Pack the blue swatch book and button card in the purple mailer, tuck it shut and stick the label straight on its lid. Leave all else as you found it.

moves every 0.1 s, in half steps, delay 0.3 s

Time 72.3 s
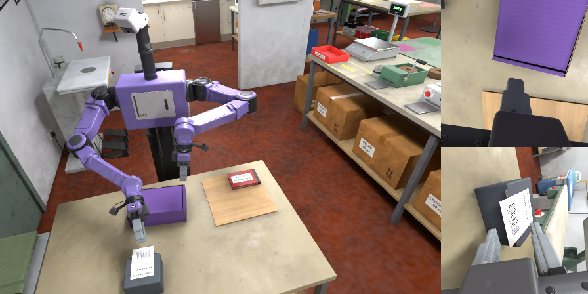C536 R418718405527543414508410457043e337677501 L452700464489596473490526596000e523648533

R510514465
R513516460
R511514469
R507508481
R502502493500500500460
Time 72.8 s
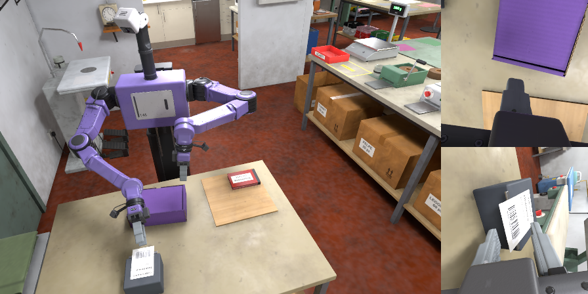C536 R419720402526543414508410457043e339677501 L452700465489596473490526596000e523648533

R499500498500500500460
R500500500500500500471
hold
R499500504
R496476516
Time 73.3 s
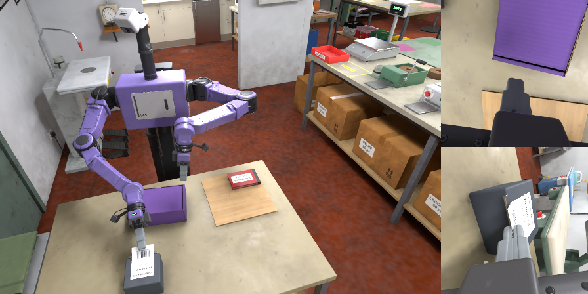C536 R420721399527543414508410457000e344677501 L452700465489596473490526596000e523648533

R492448530e458486498
R487422546e443480499
R482416556e437476501
R479428575e427482508
R478444599501498497500e417488515
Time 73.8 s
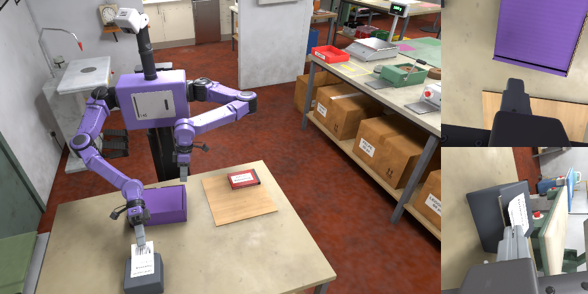C536 R419716401527543414508410457000e342676500 L452700464489596473490526596000e523648533

R475462629501496497500e406504529
R471476651501496496500e408508535
R469484664501496496500e414516541
R472490666501496496500e423516543
R476496666503494495500e434520543
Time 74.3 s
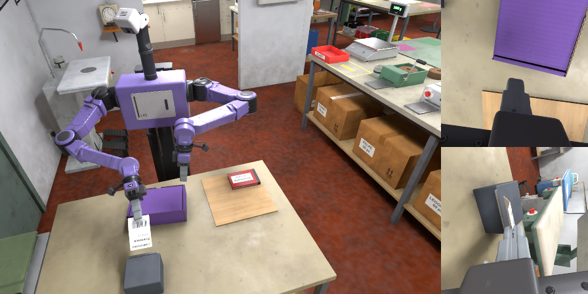C536 R415703421528543414507410457000e325673503 L452700464489596473490526596000e523649533

R482502658500496494500e450526541
R499516626491502497500
R518524585479508498500
R534534556470512499500e558528478
R539536544466514500500e579488452
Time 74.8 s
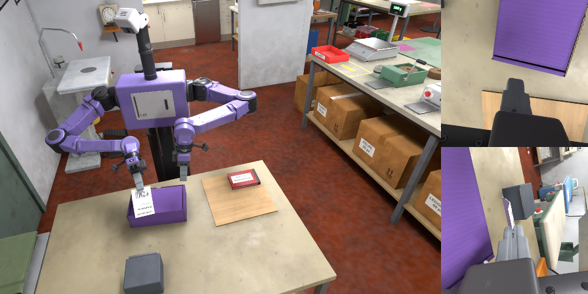C536 R410702456533542416505410457000e309676512 L452700464489596473490526596000e523649533

R539536538465514500500e595468441
R537534532465514500500e602480452
R528526523475510499500e580500473
R517514514485506500500e545506488
hold
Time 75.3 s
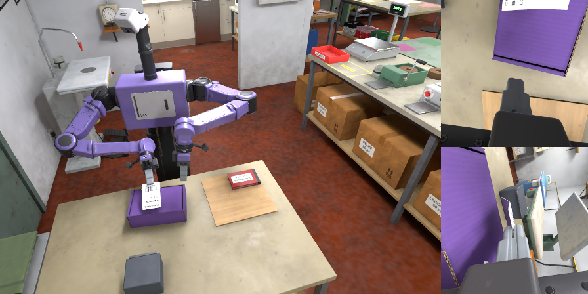C536 R417709468525522406502403478000e320679507 L452700464489596473490526596000e523648533

hold
hold
R499514503e505494496 L454520472500498494500
R499528504e513492494 L408540445501496489500
R497538503e517492493 L368558424502494485500
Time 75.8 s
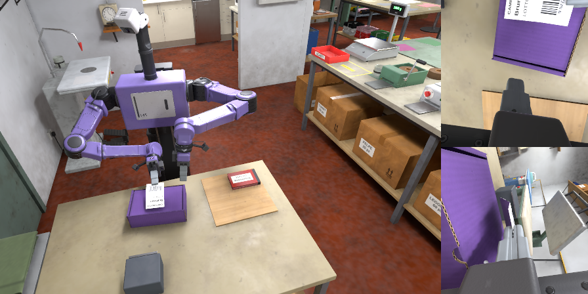C536 R420711470522513403502401487000e330679504 L452700464489596473490526596000e523649533

R494536500e517494495 L362564419501494483500
R497532503e515496495 L379584433500496485500
R500526506e513496496 L409598451498496488500
R502518506 L446584473
L475554487
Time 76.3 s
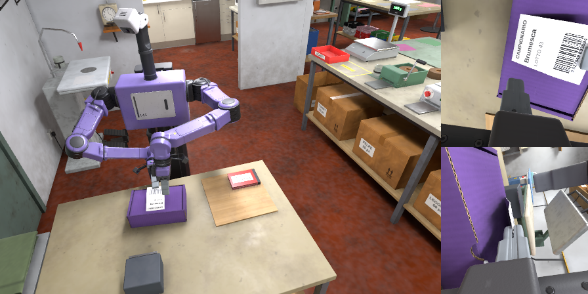C536 R419717471521514403502401487000e332678503 L432709452499597475489525596000e503650518

L492528494
L497518499
L500512500
hold
hold
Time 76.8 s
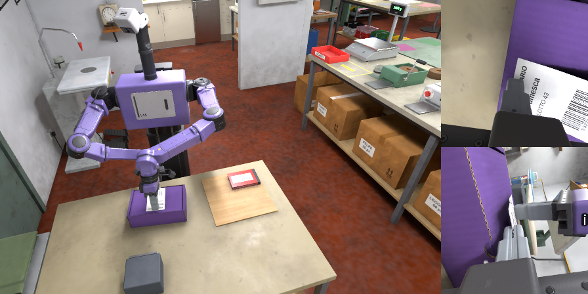C536 R419720471522514403502401486000e334678502 L422723447503597474489526596000e486656512

R500494500
R501488497500500500514e504482492
hold
hold
L500508500502500499500
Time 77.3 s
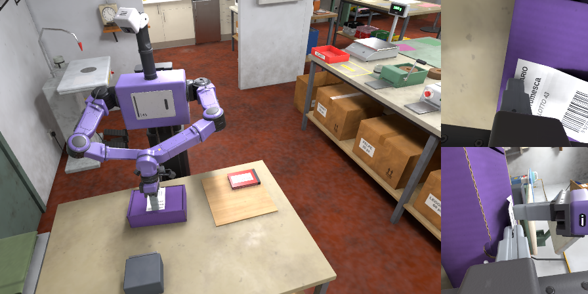C536 R419720471521514403502401486000e334678502 L422723447503596474489526596000e486657512

R498500507
R493496550e508502500
R488498596499496498500e520502498
R483520606496474495500e533458484
R481548579493450492500e548410473
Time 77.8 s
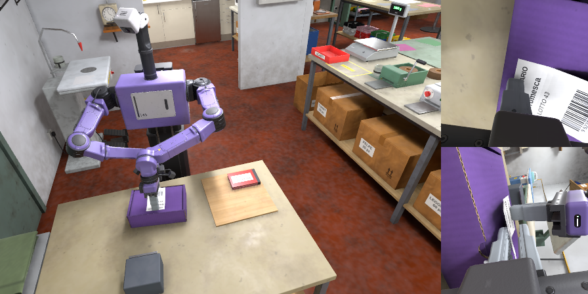C536 R419718472521514403502401487014e335676501 L422723447503597474489526596000e486657512

R485554528493432492500e587348469
R493542485496424493500e655318492
R500526458498426494500e705326527
R499510456499446498500e674384542 L500508513
Re603444535 L498508526
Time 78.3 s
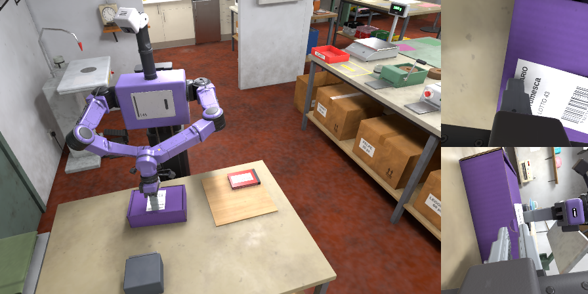C536 R417725489549508413500400490014e343664498 L422723447503597474489526596000e486657512

L495508539
L491510545
L491510547
L493510546e516504505
L494510548
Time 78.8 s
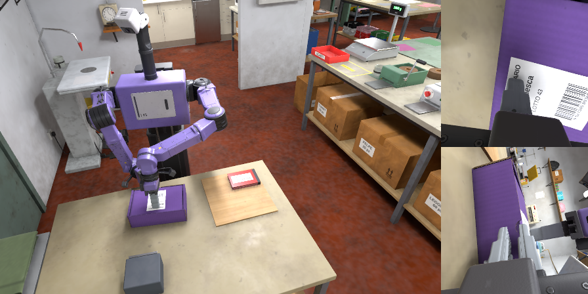C536 R416727483573507432501400491014e372642502 L422723451503596473489527596000e488656512

L494510548
R503500495 L494510548
L494510548
L496510547
L496510547
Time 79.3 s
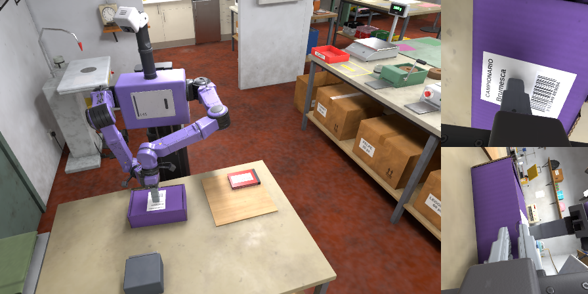C536 R416727483572507431501400491014e372641502 L421724460503596473489527596000e491655513

L496510549e511500503
L494510548e509502503
L497510537
hold
hold
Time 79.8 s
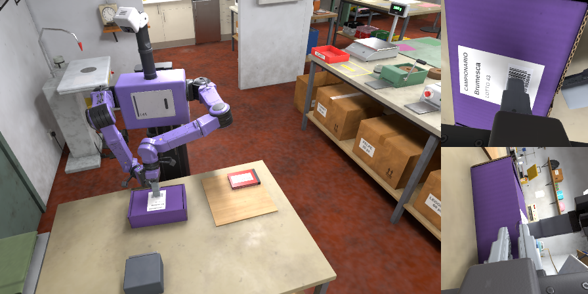C536 R416727483572507431501400491015e372642502 L420724468503596473489527596000e494653514

hold
L500508506
R501498497 L500504506
R495496510 L502482506
R483490526 L510454505
R466482544e486496496 L542422500502502506500e551466524
R448474554500500500540e482492495 L575404500504504511540e589470546
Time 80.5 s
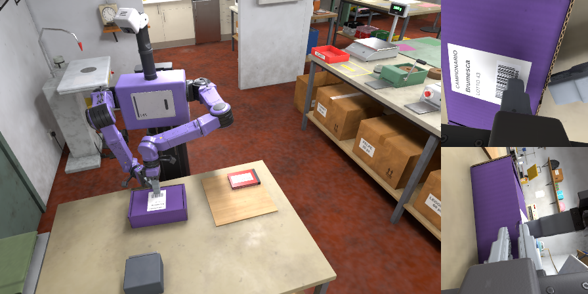C536 R416727483572507431501400491014e372642502 L419724471503596473489527596000e495653514

R439470554500498500540e487490498 L604400499505504517540e612478566
R440468550500500500540e477492494 L617402499506504519540e612480578
R451474538499500498514e477496494 L600420498505504517540e591486570
R462482526e475500493 L575440498504502511532e562492552
R479490515e484502495 L542466500502502506500e533496532
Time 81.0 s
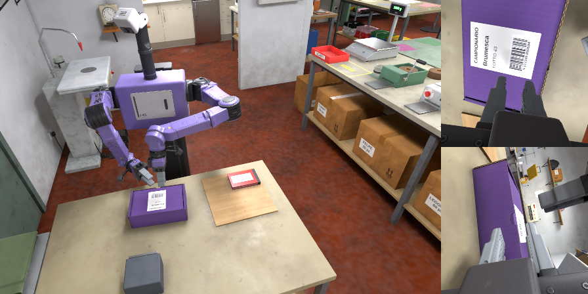C536 R408723491572507431501400491046e369640501 L429709472497597475489524596039e507647520

R489496505e491500497
Re497500499
hold
hold
hold
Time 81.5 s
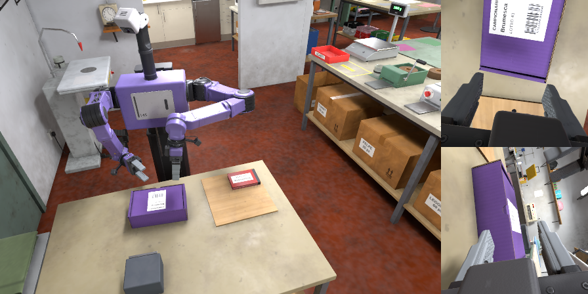C536 R401719497572507431501400491060e365639500 L444697472489597478489521597080e520646531

hold
hold
hold
hold
hold
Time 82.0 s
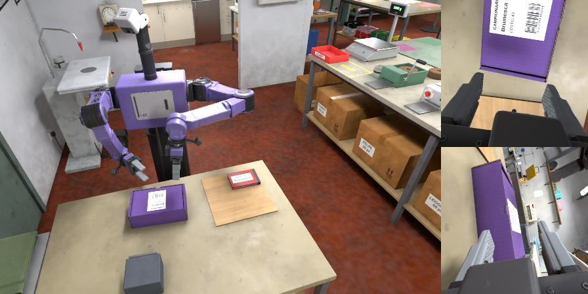C536 R401719497572506431500400491060e365639500 L445697471489597478489521597080e520646531

hold
hold
hold
hold
hold
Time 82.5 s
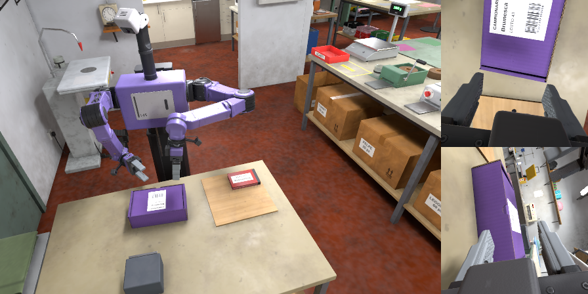C536 R401719497572506431500400491060e365639500 L445697471489597478489521597080e520646531

done
